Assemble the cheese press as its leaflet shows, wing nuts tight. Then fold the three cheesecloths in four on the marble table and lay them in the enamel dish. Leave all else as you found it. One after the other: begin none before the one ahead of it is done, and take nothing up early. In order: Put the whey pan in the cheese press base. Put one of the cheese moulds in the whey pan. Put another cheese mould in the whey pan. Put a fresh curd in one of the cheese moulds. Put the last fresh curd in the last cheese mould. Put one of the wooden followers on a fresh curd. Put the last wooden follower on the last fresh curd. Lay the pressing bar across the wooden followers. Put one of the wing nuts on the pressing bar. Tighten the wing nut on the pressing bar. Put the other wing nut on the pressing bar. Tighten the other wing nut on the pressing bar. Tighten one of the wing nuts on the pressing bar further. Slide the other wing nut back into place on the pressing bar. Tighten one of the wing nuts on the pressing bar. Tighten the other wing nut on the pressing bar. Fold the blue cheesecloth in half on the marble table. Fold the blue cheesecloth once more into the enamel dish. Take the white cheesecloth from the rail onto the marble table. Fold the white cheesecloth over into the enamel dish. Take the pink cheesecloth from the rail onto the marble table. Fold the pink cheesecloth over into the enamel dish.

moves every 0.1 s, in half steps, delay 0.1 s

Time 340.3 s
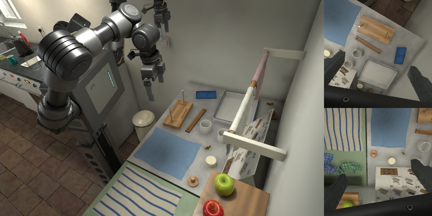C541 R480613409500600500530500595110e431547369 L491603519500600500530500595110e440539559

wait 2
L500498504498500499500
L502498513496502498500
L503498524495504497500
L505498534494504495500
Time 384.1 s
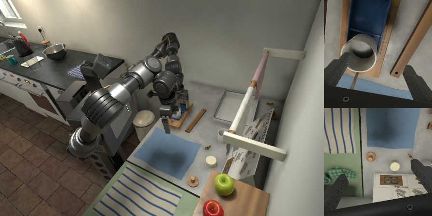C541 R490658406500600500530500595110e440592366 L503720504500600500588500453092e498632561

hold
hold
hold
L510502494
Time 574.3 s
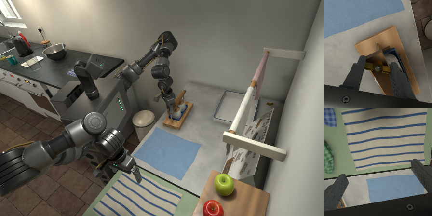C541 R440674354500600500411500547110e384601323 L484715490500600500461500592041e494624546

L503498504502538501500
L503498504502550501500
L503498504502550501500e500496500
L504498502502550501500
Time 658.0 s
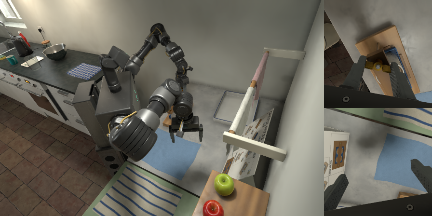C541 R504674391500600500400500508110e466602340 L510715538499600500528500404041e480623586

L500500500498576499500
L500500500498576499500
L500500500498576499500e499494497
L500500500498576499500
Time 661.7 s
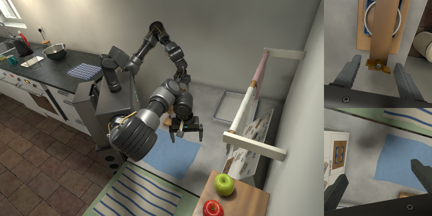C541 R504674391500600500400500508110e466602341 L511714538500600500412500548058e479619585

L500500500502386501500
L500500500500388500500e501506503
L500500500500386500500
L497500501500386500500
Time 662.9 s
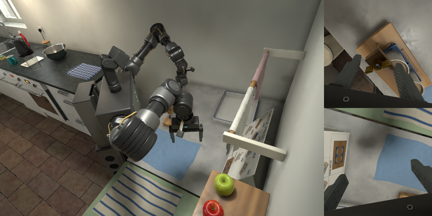C541 R504674391500600500400500508110e466602341 L511714538500600500538500407058e480623587

L500500500502410501500
L500500500502452501500
L500500500500486500500
hold
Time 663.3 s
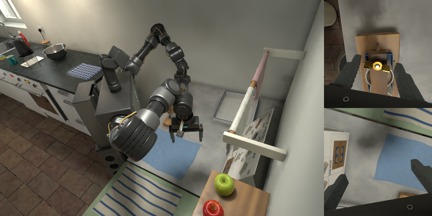C541 R504674391500600500400500508110e466602341 L511714538500600500572500430058e480624587

hold
hold
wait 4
L497502501500500500491
L497504501500500500485
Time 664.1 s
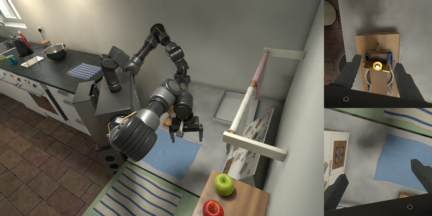C541 R504674391500600500400500508110e466602341 L511714538500600500571500430058e480624587

hold
hold
hold
L500500500500500500492
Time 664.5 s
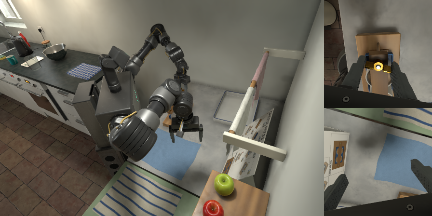C541 R504674391500600500400500508110e466602341 L510715538500600500571500430043e480624587

hold
hold
hold
L498500499500530500500
L498500499500558500500e500492496
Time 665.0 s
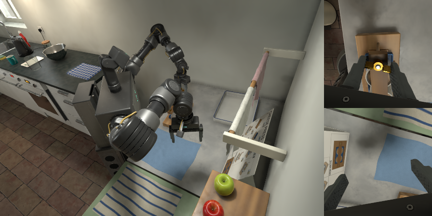C541 R504674391500600500400500508110e466602341 L510715538500600500571500430041e480624587

L498500499500574500500
L500500500500576500500
L500500500500576500500
L500500500500576500500
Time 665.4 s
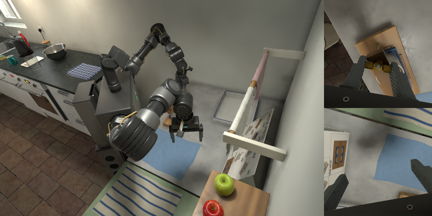C541 R504674391500600500400500508110e466602340 L510715538500600500527500404041e480623587

L498500499500574500500e497492496
L498500499500576500500
L498500499500576500500
L498500499499576502500
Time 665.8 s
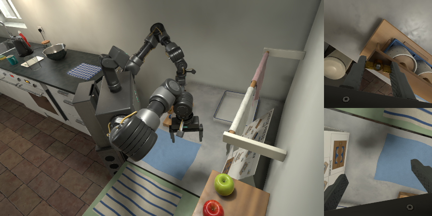C541 R504674391500600500400500508110e466602340 L510715538500600500483500402041e480622586

L498500499499574502500e499494497
L498500499497574501500
L499500497497576501500
L499500497497576501500
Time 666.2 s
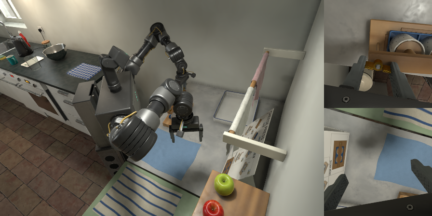C541 R504674391500600500400500508110e466602340 L510715538500600500436500424041e480621586

L499500497497576501500
L499500497499576502500e499494497
L499500497499574502500
L499500497499574502500
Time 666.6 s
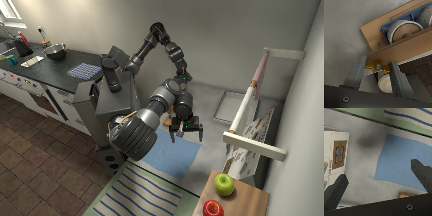C541 R504674391500600500400500508110e466602340 L510715538500600500404500473041e480621585

L498500499499576502500
L498500499499576502500e496494498
L498500499499576502500
L498498499499574502500
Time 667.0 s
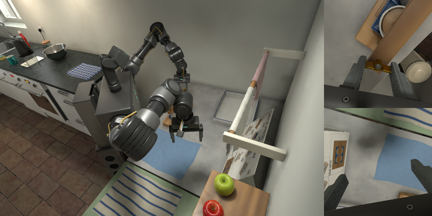C541 R504674391500600500400500508110e466602340 L510715538500600500402500518041e479620585

L498498499499574502500
L498498499499570502500e500494496
L498498499499546502500
hold
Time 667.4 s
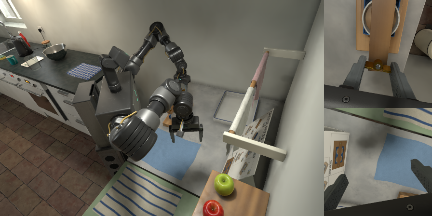C541 R504674391500600500400500508110e466602341 L510715538500600500426500567041e479619585

hold
hold
L498498499499500502517
hold
hold
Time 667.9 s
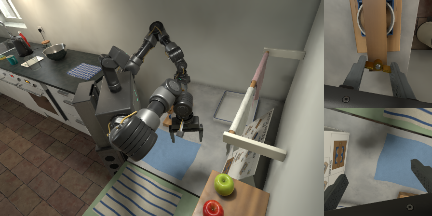C541 R504674391500600500400500508110e466602340 L510715538500600500429500570041e479619585

hold
L500500500
hold
L500500500500476500500
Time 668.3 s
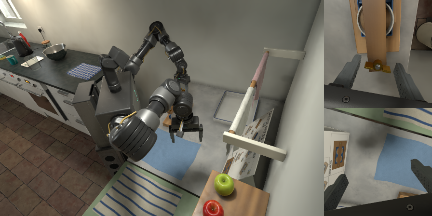C541 R504674391500600500400500508110e466602341 L510715538499600500429500570058e479619585

L500500500502434501500
L500500500502402501500
L500500500502388501500e502502501
L500500500501386498500
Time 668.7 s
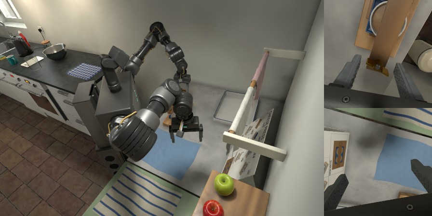C541 R504674391500600500400500508110e466602340 L510715538499600500402499520058e479620585

L500500500501388498500
L498500499500386500500e501506503
L500500500500388500500
L500500500502386501500
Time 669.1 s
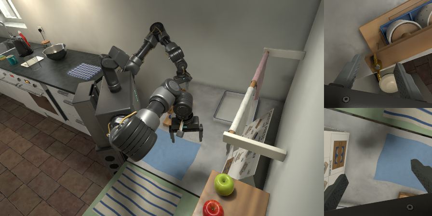C541 R504674391500600500400500508110e466602340 L510715538500600500417499445058e480621586

L500500500502388501500e502504501
L500500500500388500500
L500500500501386498500
L498500499500388500500e501504503
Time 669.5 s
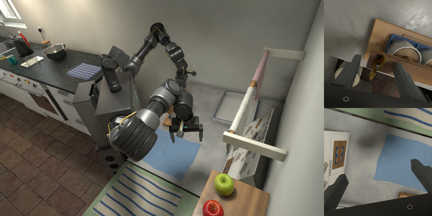C541 R504674391500600500400500508110e466602341 L510715538500600500480500402058e480623586

L499500502502386501500
L500500500502388501500
L500500500502388501500
L500500500500410500500e499502502
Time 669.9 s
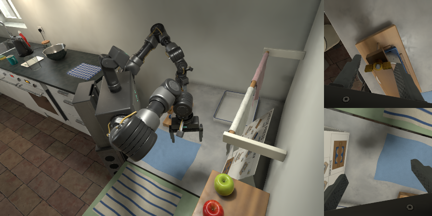C541 R504674391500600500400500508110e466602340 L510715538499600500555500416058e480624587

L499500502500452500500
hold
hold
hold
L501500498500500500491
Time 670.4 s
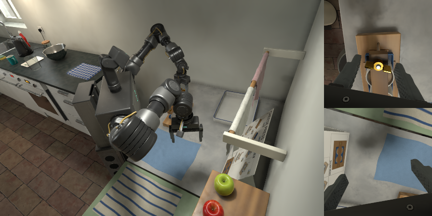C541 R504674391500600500400500508110e466602340 L510715538499600500571500430058e480624587

hold
hold
hold
hold
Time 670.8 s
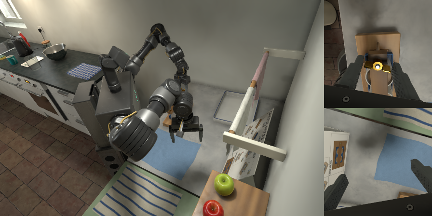C541 R504674391500600500400500508110e466602340 L510715538499600500571500430049e480624587

hold
L500500500500500500494
hold
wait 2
L500500500500500500491
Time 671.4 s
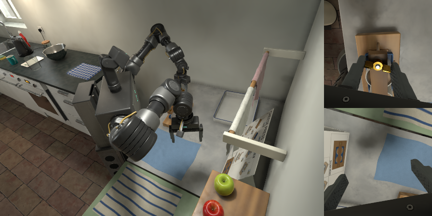C541 R504674391500600500400500508110e466602340 L510715538499600500571500430043e480624587

hold
hold
hold
hold
L501500498500500500504
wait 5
L501500498500520500500
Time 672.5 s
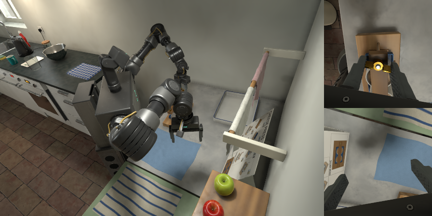C541 R504674391500600500400500508110e466602340 L510715538499600500571500430041e480624587

L501500498500538500500
L501500498500550500500
L501498498500552500500
L501498498498552499500
